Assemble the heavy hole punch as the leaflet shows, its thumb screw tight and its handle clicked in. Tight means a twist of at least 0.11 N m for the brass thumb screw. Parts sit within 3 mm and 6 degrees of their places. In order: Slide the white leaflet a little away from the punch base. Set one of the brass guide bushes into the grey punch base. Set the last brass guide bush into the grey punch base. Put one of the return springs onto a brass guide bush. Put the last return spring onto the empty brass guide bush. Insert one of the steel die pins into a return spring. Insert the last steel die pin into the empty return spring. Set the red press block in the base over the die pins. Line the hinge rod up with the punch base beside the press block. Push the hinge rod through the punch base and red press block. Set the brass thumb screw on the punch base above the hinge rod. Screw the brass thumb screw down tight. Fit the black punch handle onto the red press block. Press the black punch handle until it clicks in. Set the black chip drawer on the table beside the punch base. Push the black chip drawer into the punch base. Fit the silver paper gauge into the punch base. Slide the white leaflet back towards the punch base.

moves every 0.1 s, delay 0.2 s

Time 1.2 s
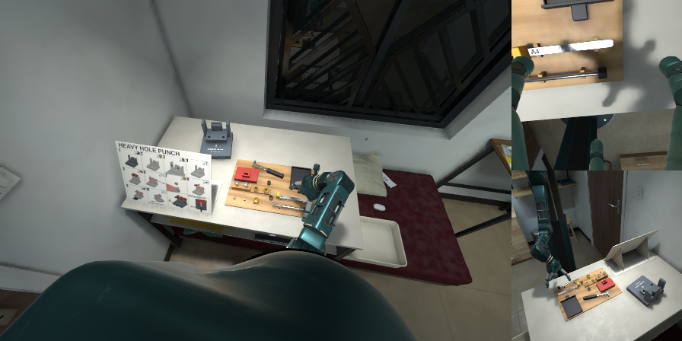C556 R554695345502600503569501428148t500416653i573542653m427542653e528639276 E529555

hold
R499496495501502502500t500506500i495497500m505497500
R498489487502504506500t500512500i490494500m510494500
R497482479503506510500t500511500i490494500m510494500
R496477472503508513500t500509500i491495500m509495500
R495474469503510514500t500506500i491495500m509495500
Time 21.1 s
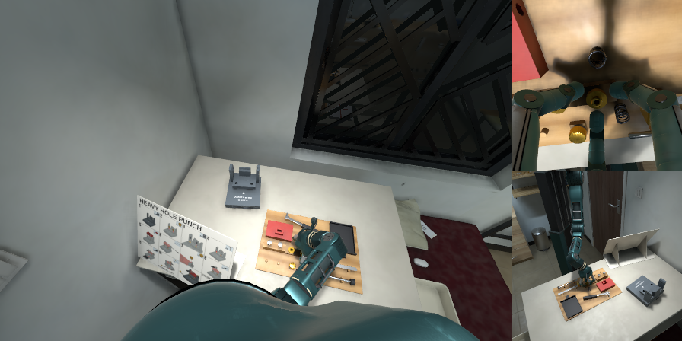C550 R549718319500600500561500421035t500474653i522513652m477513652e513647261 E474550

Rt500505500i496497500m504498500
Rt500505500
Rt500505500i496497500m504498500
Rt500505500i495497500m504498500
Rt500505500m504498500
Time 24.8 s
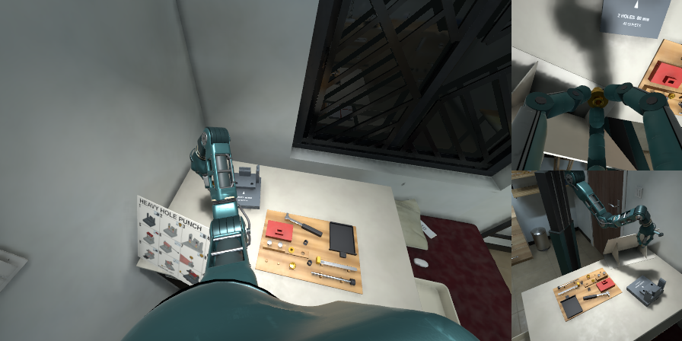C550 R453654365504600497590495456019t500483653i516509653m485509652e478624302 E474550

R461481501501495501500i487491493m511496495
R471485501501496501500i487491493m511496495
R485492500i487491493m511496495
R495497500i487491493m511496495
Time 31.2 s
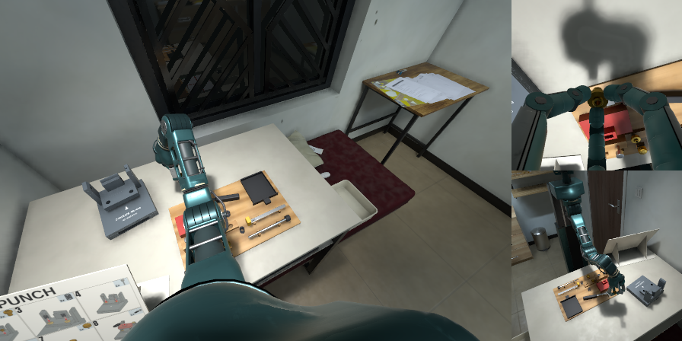C550 R432645366503600499593497465019t500483653i516509653m485509652e468618305 E474550

Rt501509496i486490492m511497495
Rt501509496i486490492m511497495
Rt501509496i486490492m511497495
Rt501509496i486490492m511497495
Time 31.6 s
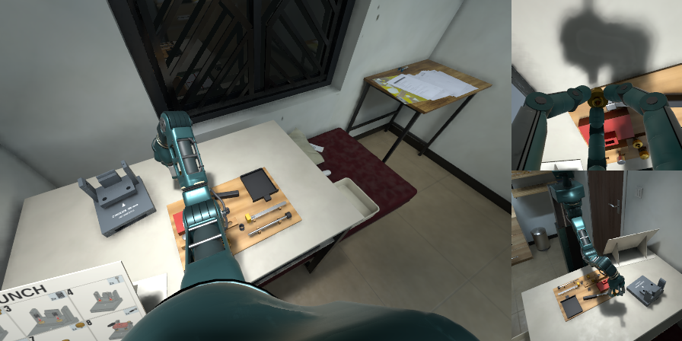C550 R432644366503600499593497465019t500483653i516509653m485509652e468616305 E474550

Rt501509496i486490492m511497495
R492500497t501509496i486490492m511497495
R481499493499499500500t501509496i486490492m511497495
R469497489498498501500t501509496i486490492m511497495
R461496486498498501500t501509496i486490492m511497495
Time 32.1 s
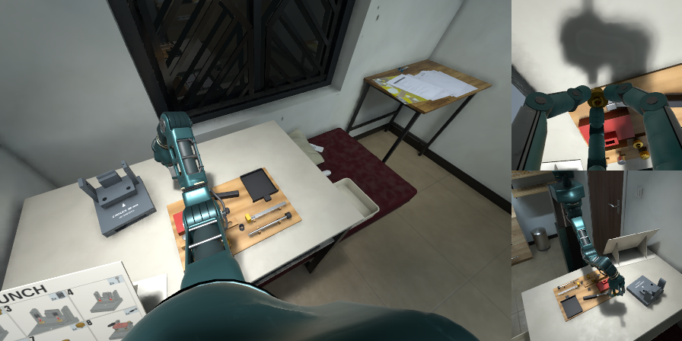C550 R429644365503600499594497465019t500483653i516509653m485509652e466616305 E474550

R456496485498497501500t501509496i486490492m511497495
R454495486499497501500t501509496i486490492m511497495
R454496488500497501500t501509496i485490492m512497495
R454496490501497501500t501509496i485490492m512497495
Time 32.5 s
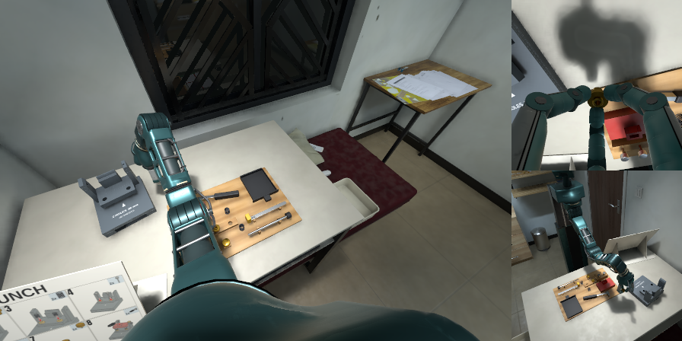C550 R413642359502600496595497469019t500483653i516509653m485509652e457611304 E474550

R455500495502496501500t501511495i484489491m513496494
R456503501502495502500t501512495i483488490m515495493
R463505504502495502500t501513494i482488489m516494492
R472505505503496501500t501513494i482488489m516495492
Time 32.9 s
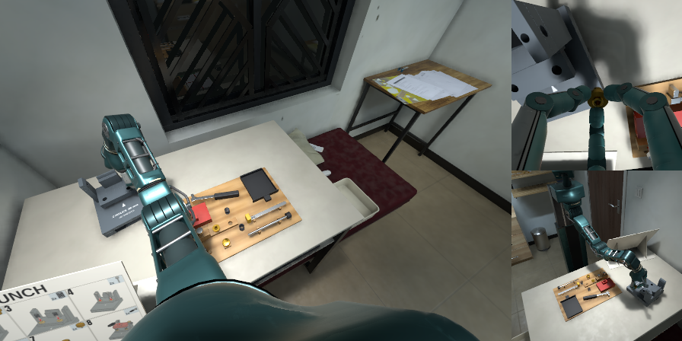C550 R393642356502600497596498474018t500483653i516509653m485509652e446602303 E474550

R484504504502497501500t501512494i483488490m516495492
Rt501512494i483488490m516495492
Rt501512495i484489491m515495493
Rt501508496i488491493m510498495
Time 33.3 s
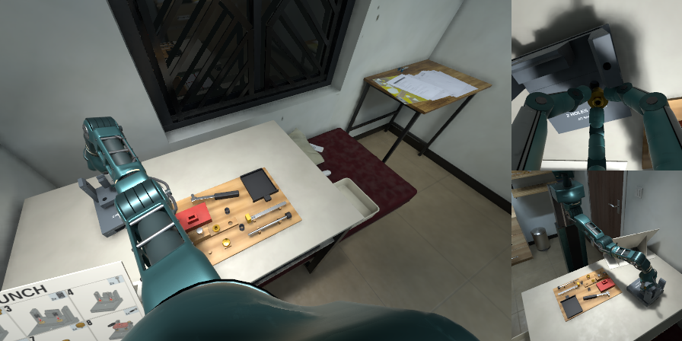C550 R383644358501600499598499479018t500484652i516509653m485509652e442593304 E474550

Rt501508496i488491493m510498495
R500504499501500500500t501509496i486490492m510498495
R499508498t501509496i486490492m510498496
R499510497t501509496i486490492m510498496
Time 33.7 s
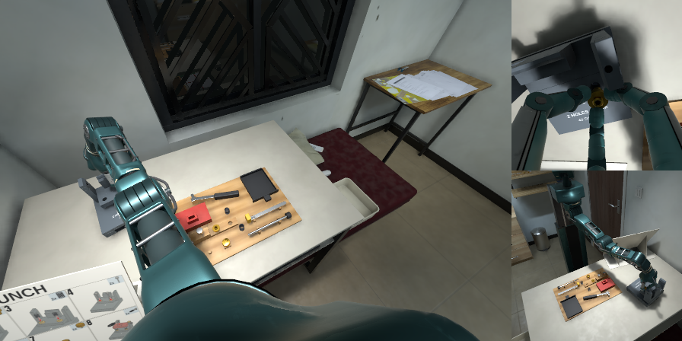C550 R383644358500600500598500479019t500483652i516509653m485509651e442595303 E474550

R499509498501500499500t501509496i486490492m510498496
R499508499t501509496i486490492m511498496
R499506499t501509496i486490492m510498496
R500504499t501509496i486490492m511498496
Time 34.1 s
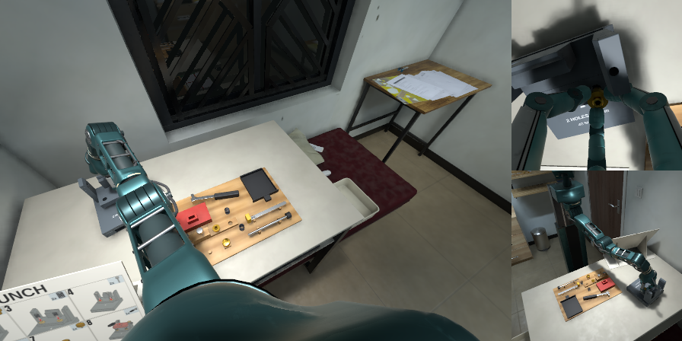C550 R383648357501600501598499479019t500483652i516509653m484509652e442596302 E474550

R500504500t501509496i486490492m511497496
Rt501509496i485490492m511497496
R500501500t501509496i485490491m512497495
Rt501509496i485490492m512497495
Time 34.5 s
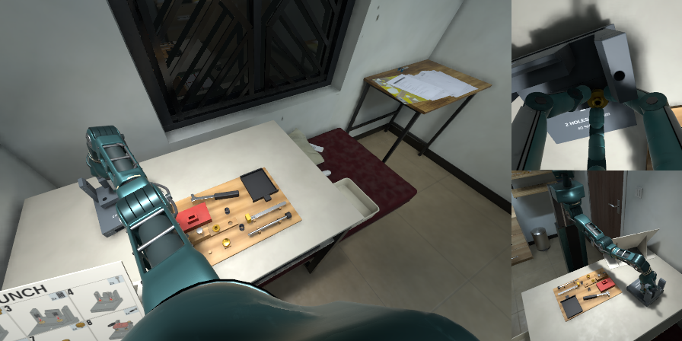C550 R383650357501600501598499479019t500483652i516509653m484509652e442597302 E474550

Rt501509496i485490492m512497495
Rt501509496i485490492m512497495
R500502500t501509496i485490492m512497495
R500504500t501509496i485490492m512497495
R500504500t501509496i485490491m512497495
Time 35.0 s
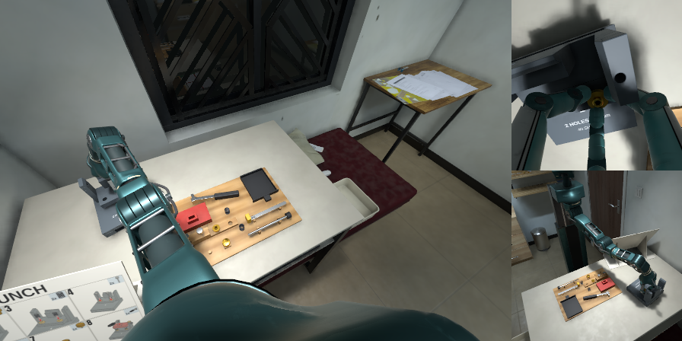C550 R383650357501600501598499479019t500483652i516509653m484509652e442597302 E474550

Rt501509496i485490491m512497495
Rt501510495i484489490m513496494
Rt501511495i484489490m513496493
Rt501510496i485490492m513496494
